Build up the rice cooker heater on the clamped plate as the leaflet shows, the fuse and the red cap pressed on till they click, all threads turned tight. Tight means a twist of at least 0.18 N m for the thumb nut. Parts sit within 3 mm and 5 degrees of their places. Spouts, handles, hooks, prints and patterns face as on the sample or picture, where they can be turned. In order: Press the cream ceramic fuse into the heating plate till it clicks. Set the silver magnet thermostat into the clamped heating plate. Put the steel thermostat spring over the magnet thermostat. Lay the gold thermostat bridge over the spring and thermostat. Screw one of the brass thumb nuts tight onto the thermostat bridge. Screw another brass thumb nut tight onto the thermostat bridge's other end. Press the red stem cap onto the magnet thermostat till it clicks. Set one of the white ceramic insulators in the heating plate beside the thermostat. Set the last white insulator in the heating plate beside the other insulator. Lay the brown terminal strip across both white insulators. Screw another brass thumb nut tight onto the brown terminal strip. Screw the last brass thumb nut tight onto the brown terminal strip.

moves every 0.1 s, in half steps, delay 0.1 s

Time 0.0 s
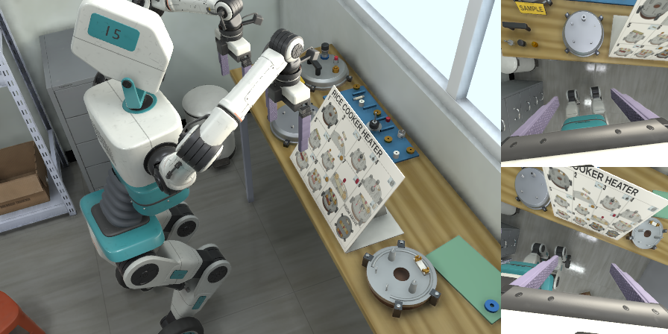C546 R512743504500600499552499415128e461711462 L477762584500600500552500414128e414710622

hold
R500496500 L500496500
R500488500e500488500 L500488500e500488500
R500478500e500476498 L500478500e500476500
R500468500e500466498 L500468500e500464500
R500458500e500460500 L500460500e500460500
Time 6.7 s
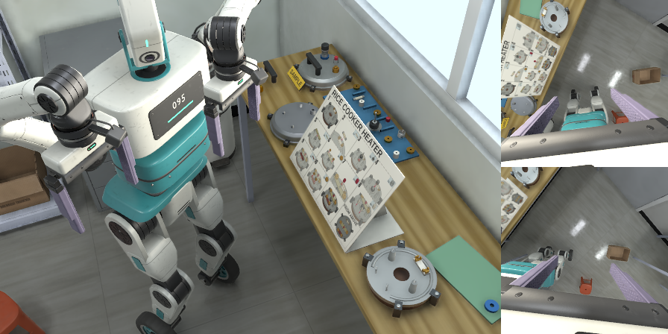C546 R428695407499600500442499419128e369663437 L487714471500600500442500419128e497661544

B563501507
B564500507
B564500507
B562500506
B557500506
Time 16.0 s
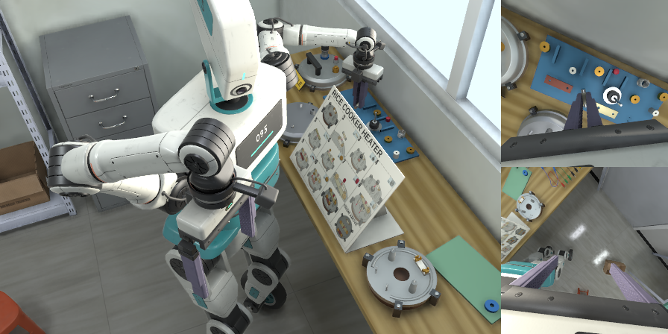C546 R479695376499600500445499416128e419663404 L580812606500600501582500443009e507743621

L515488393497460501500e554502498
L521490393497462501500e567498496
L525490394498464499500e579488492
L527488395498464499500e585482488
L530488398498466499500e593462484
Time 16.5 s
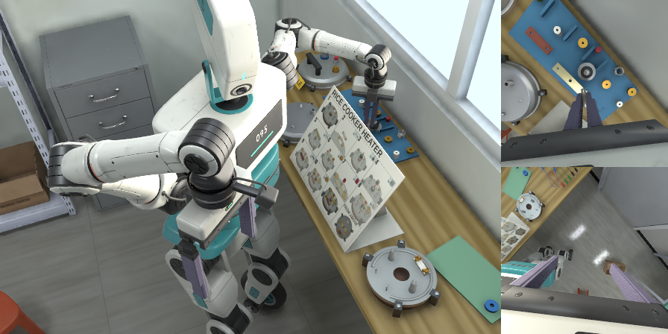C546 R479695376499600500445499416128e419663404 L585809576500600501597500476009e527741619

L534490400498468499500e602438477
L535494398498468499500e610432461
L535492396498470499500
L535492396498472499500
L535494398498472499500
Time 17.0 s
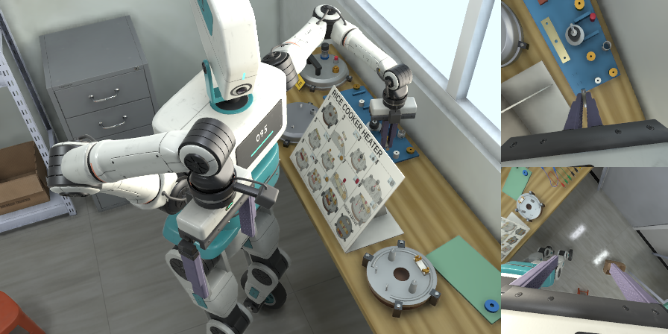C546 R479695376499600499445499416128e419663404 L594807548500600501600500505009e556725607

L535494398498474499500
L535494396498476499500
L535496398498478499500
L535496398498482499500
L535496398499488497500
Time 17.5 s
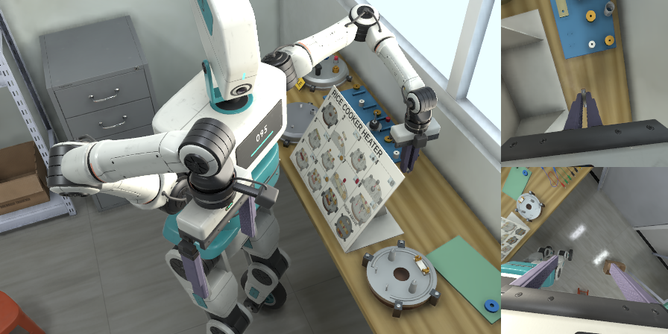C546 R479695376499600499445499416128e419663404 L604805520499600501596500528009e576716583

L533496397499494497500
L529498396
L525500394
L519500394
L511500393
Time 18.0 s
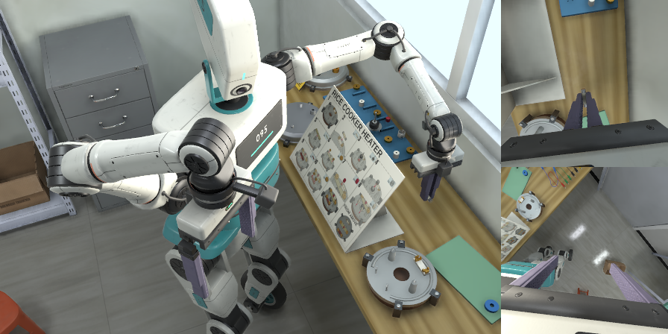C546 R479695376499600499445499416128e419663404 L612805491500600501595500532009e585716555

L500502394
L488506396
L473508399
L458510404e487504412
L450516414
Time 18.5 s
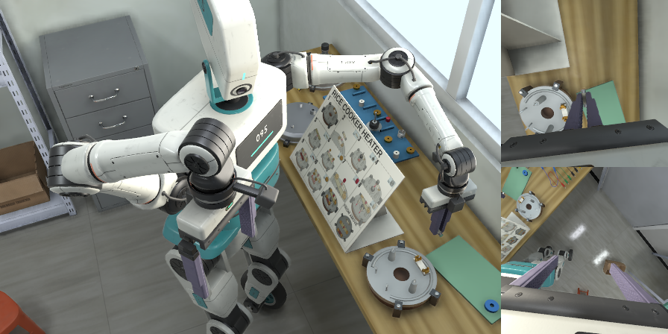C546 R479695376499600500445499416128e419663404 L608806463500600501595500532009e584719528

L450520427
L461524450
L480522474
L493514491
hold
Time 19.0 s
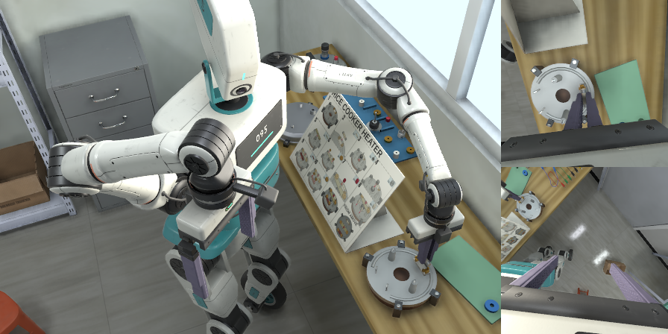C546 R479695376499600500445499416128e419663404 L598812448500600500595500532009e581722518

L500500500
hold
L500502500
L499508502
L499514502498500499500
L499516502
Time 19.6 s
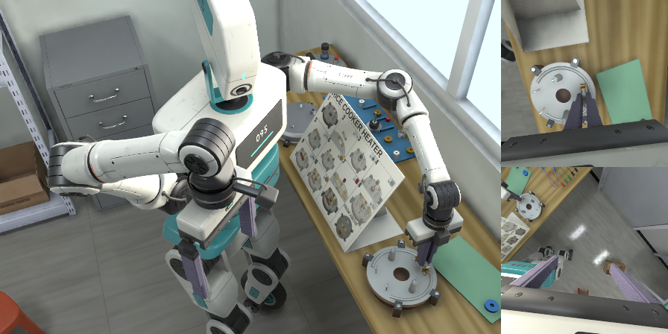C546 R479695376499600500445499416128e419663404 L598813448500600500595500532009e581723518

L500514500
L500508500
hold
hold
L500510500
L500516500
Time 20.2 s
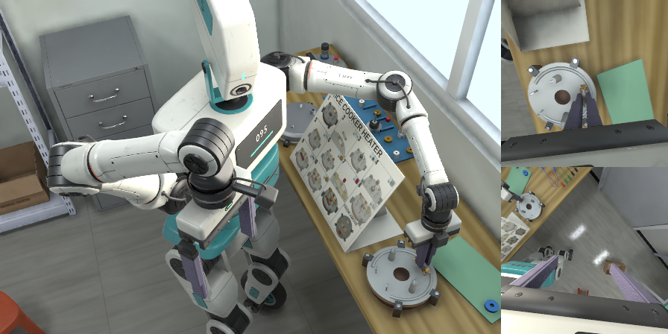C546 R479695376499600500445499416128e419663404 L598815448501600499595500532009e581724518

L499520502
L499524502
L499528502
L499532502
L499532502499500502500
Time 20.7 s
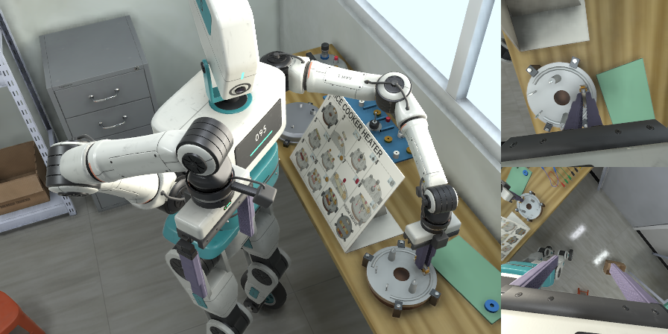C546 R478695376499600499445499416128e419663404 L598816448501600500595499532009e581725517

hold
hold
L499524502
L499514502
L499506502
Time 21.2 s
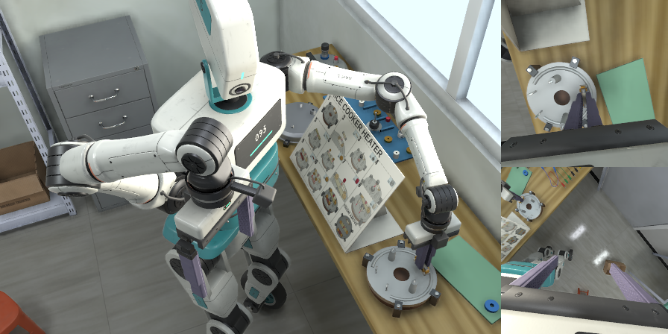C546 R478695376499600500445499416128e419663404 L598816448501600499595500532009e581725518

L499498502
L500496500
hold
hold
L500496500500500500510
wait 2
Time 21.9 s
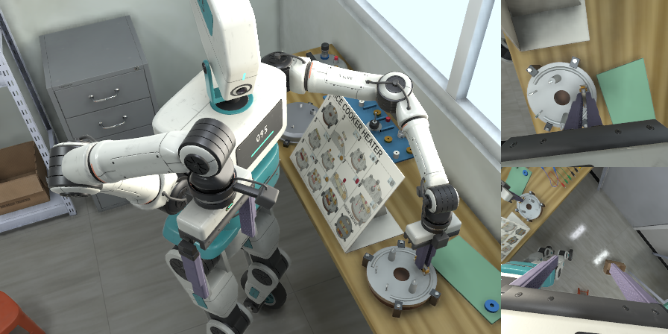C546 R479695376499600500445499416128e419663404 L598816448500600499595500532009e581724518

hold
L499500502
hold
hold
hold
L500486500
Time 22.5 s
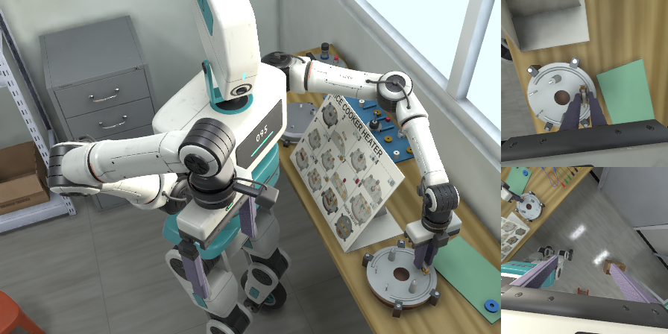C546 R479695376499600500445499416128e419663404 L598816448500600499595500532019e581724518

L500474500
L500480500
hold
hold
L519482530500500500531
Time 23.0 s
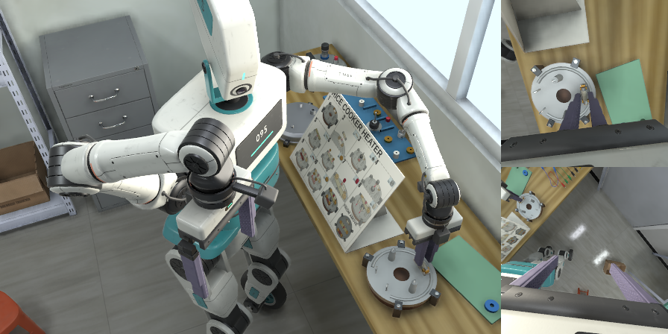C546 R479695376499600500445499416128e419663404 L598812448500600499595500532019e581722519

L537466562
L549466583
L550476590
L547484595
L539488599e505482580
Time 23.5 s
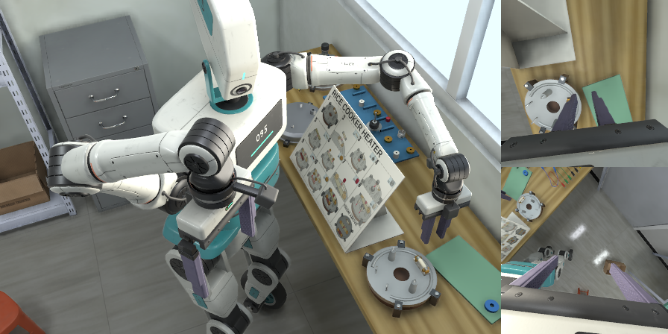C546 R479695376499600500445499416128e419663404 L609805467500600499595500532050e585717539

L529490602e499484585
L519492602
L509494605502500501500
L502494607
L495496609
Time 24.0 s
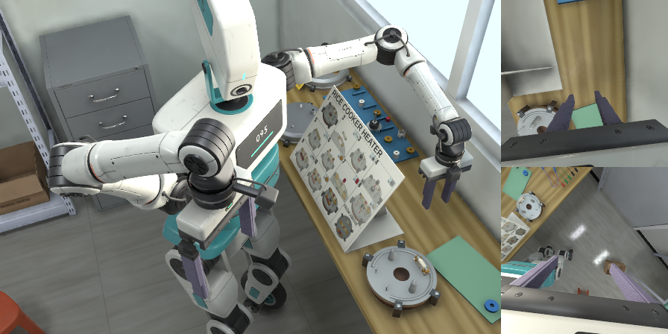C546 R479695376499600500445499416128e419663404 L615803496500600499595500532050e583715565

L489496607
L484498605
L479498605
L475500606
L474500603
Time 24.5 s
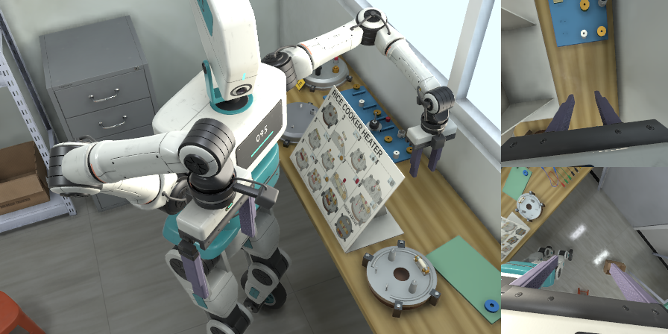C546 R479695376499600500445499416128e419663404 L610802525500600499595500532050e571719591

L472500602
L472500602502500501500
L472502602
L474502603
L474502603
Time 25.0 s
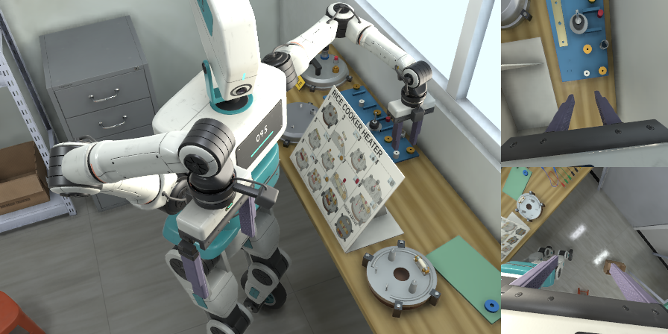C546 R479695376499600500445499416128e419663404 L603802553501600499595500532050e550727611

L471502604e417542540
L471504604
L472506601
L475506599
L478506592
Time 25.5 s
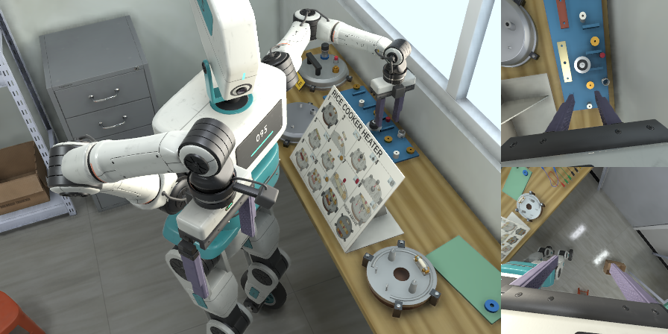C546 R479695376499600500445499416128e419663404 L595803581500600499595500532050e528736620

L483506566e459514507
L490504541
L496504518
hold
L500500500
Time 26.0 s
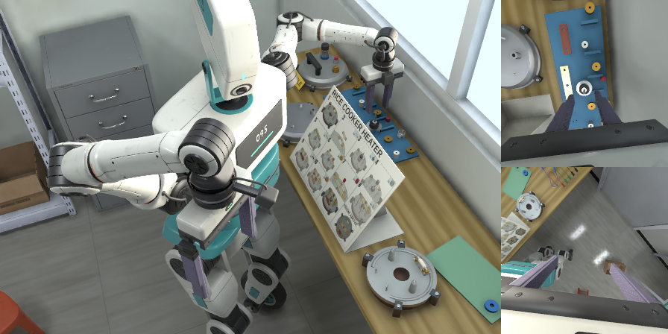C546 R479695376499600500445499416128e419663404 L592804594500600499595500532050e521738621

hold
L500502500
L500512500
L500526500
L500544500
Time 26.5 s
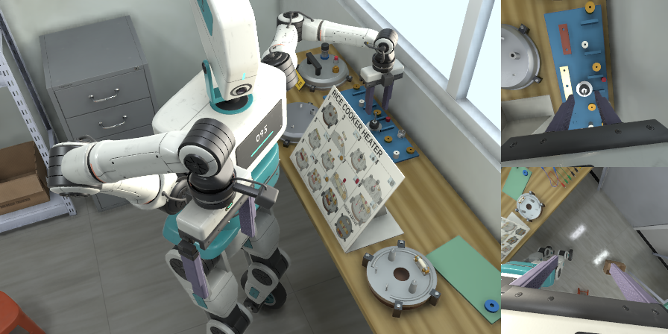C546 R479695376499600500445499416128e419663404 L592807594500600500595500532050e521738621

L498556499e505504498
L500558500e505508498
L503554499e507504498
L500540500e507502498
L498524499e503502499
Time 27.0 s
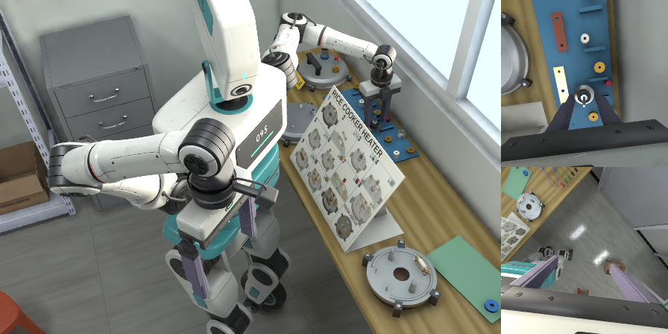C546 R479695376499600500445499416128e419663404 L592821594500600500595500532050e523738620

L500512500
hold
L500500500
hold
L500500500502500501480
hold
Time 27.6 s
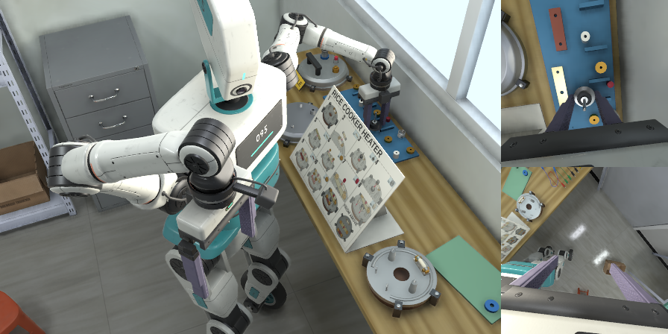C546 R479695376499600500445499416128e419663404 L592823594500600500595500532050e523738620

L500500500500500500500
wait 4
L500500500500500500496
hold
hold
L501484498
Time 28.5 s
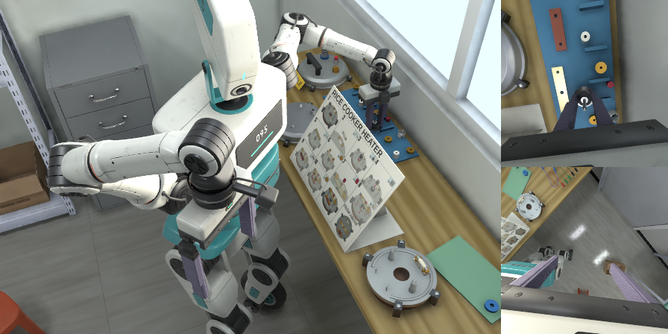C546 R479695376499600500445499416128e419663404 L592823594500600500595500532033e523738620

L502466494
L506450470
L513442441e527496495
L519446418e551492489
L523456406e566484483
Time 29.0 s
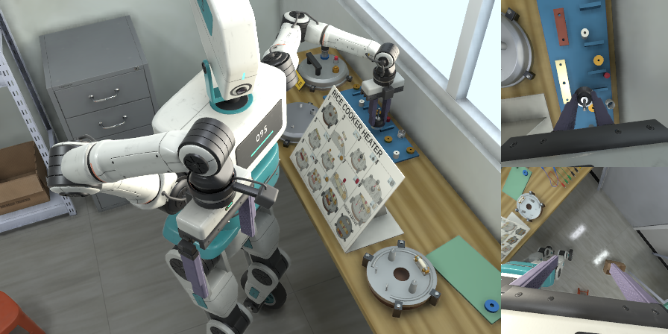C546 R479695376499600500445499416128e419663404 L594811586500600500595500532033e529737619

L524468398
L523474394
L523480394
L523482396
L525486394
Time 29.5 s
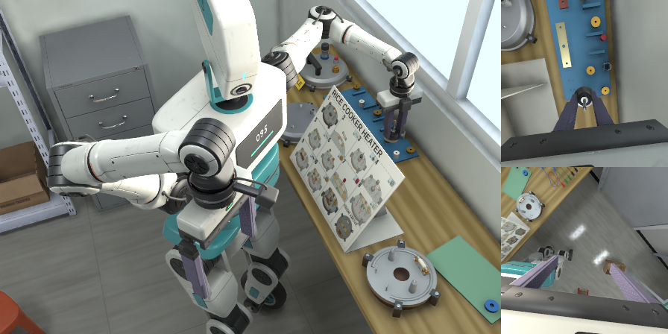C546 R479695376499600500445499416128e419662404 L600804557500600501595500532033e552727610

L525488394
L523490394
L524490392
L526492392e566466411
L526494392e556466410
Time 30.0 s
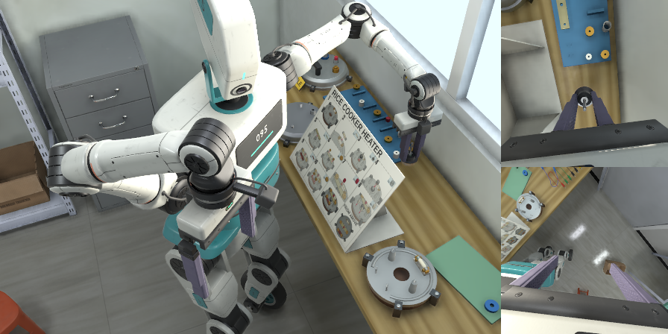C546 R479695376499600499445499416128e419662404 L607801528499600501595500532033e572716589

L524494392
L521496393
L516498391
L509500391
L501502392
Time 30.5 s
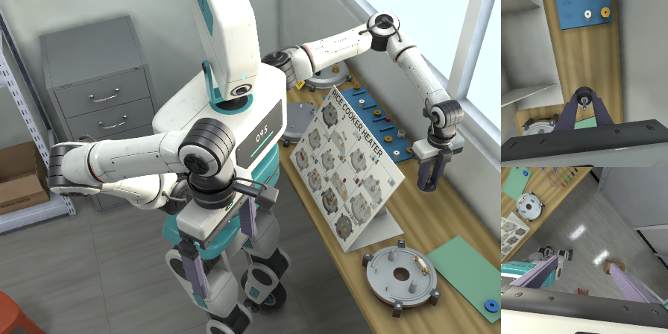C546 R479695376499600500445499416128e419663404 L612800498499600501595500532033e584712561

L492504391
L481506393e505498402
L470506396e499500408
L457508402
L443512409
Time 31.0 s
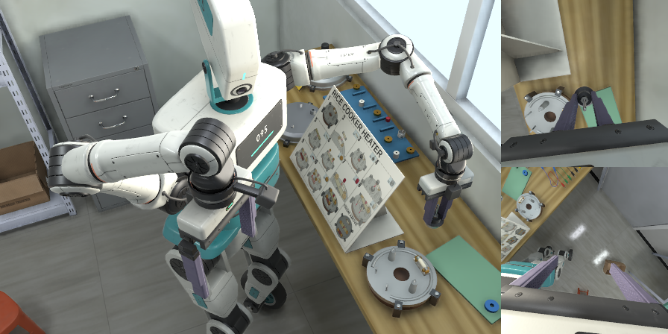C546 R479695376499600500445499416128e419662404 L607802469500600501595500532033e585714535

L434516419
L427520425
L427526431
L434532440
L455534460
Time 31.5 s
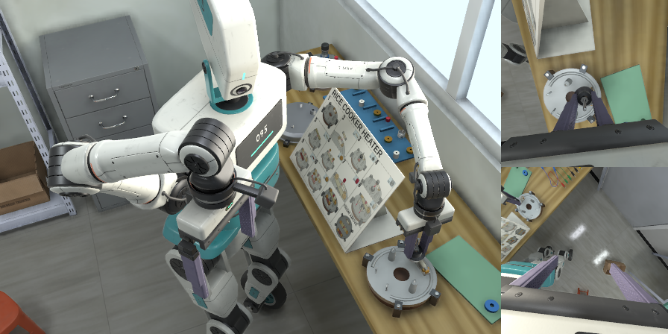C546 R479695376499600500445499416128e419663404 L588808448500600501595500532033e580718517

L478528479
L492516493
hold
hold
hold
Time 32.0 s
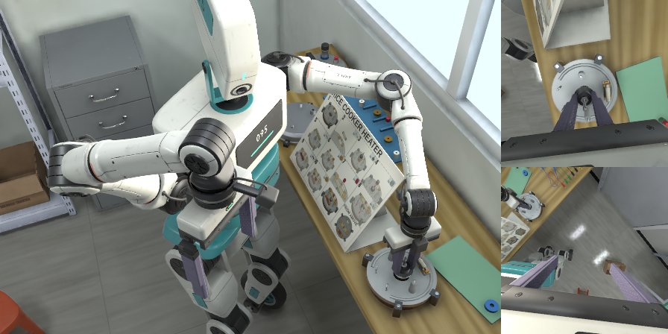C546 R479695376499600500445499416128e419663404 L584813444500600500595500532033e579720514

L502508501
L502516501
L500520500
L498520499
L500520500
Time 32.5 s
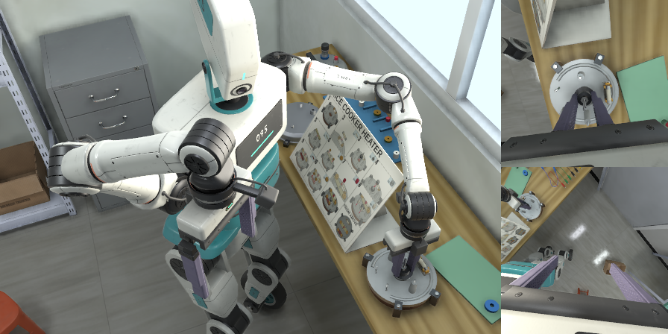C546 R479695376499600500445499416128e419663404 L584817444500600500595500532033e579722514

L500516500
L500508500
hold
hold
L500500500500500500510
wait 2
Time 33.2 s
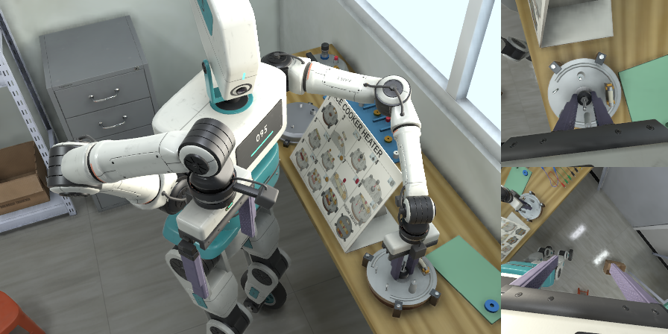C546 R479695376499600500445499416128e419663404 L584819444500600500595500532033e579724513

hold
hold
hold
L500486500500500500497
L500466500e500474500
L500438500
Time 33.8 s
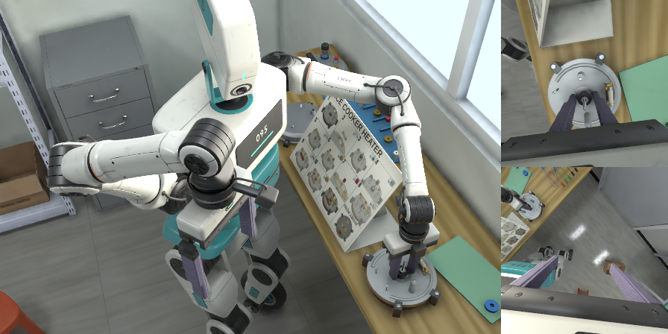C546 R479695376499600500445499416128e419663404 L584817444500600500595500532043e579721513

L504420506502504501500
L528428527504520501500
L556452552508538501500
L571474568508542501500
L575488574508536503500
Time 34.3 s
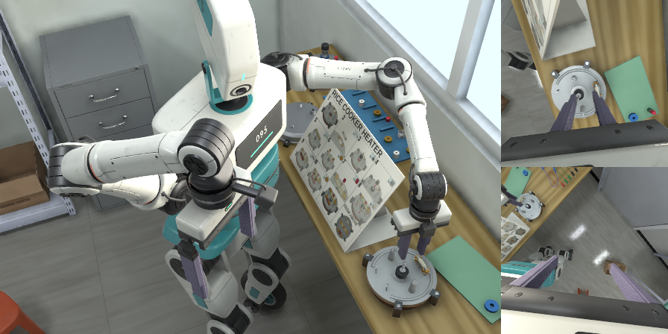C546 R479695376499600500445499416128e419663404 L592800451500600504599499513040e582713522

L573496579506532502500
L570500584506530500500
L559500591507528498500
L548500598505528498500e508490571
L537502603504528499500
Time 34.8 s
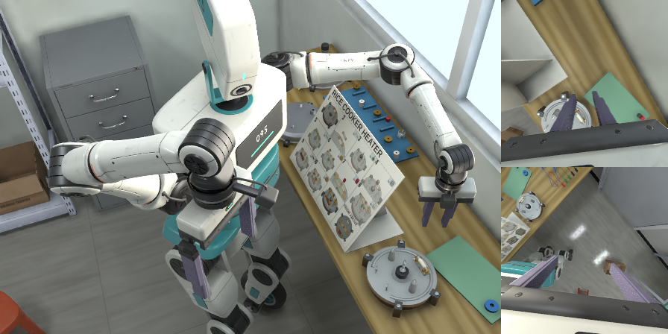C546 R479695376499600500445499416128e419663404 L610799474502600509599500484040e585713540

L529504604504526499500
L519506607505526498500
L513506607505526498500
L506506608507526498500
L499508608507526498500
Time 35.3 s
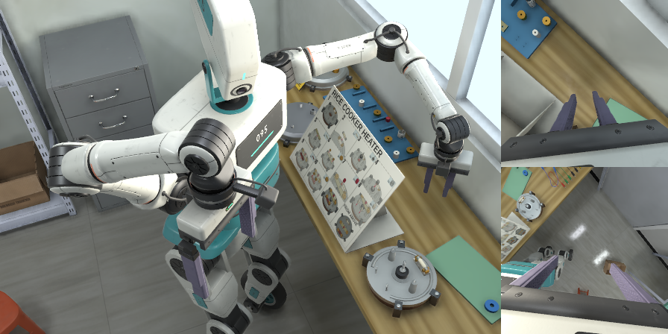C546 R479695376499600500445499416128e419663403 L616801504506599512591499460040e583713565

L496510607504524499500e470502589
L494510606504524499500
L492510605505526498500
L491512607505526498500e448534592
L491514607505526498500
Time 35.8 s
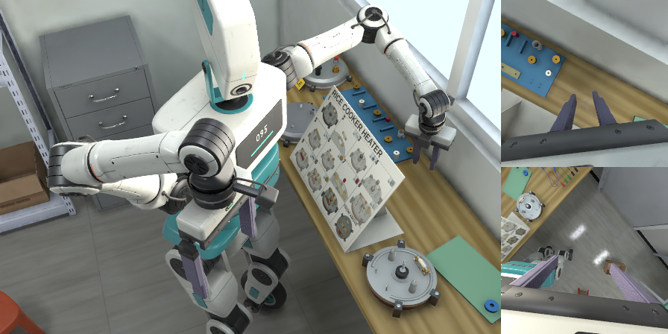C546 R479695376499600500445499416128e419663403 L615803533511598513579499438040e571717590

L493516608505526498500
L494516606505526498500
L493518604506528496500
L493522604504530495500
L493526602504532495500
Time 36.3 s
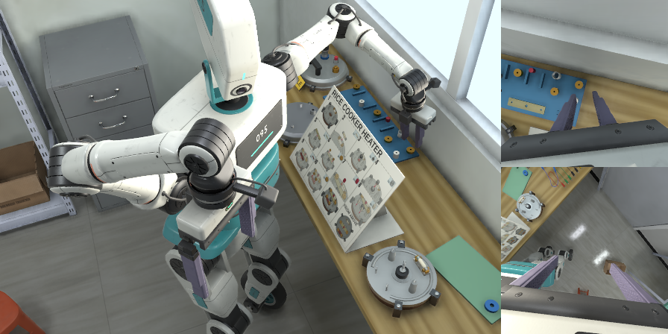C546 R479695376499600500445499416128e419663404 L613808562518597513560499420040e550727611

L493534595504534495500
L496538583504534495500e430524530
L497536556504528495500e453516517
L499528527503520497500e478508507
L499516508503510499500
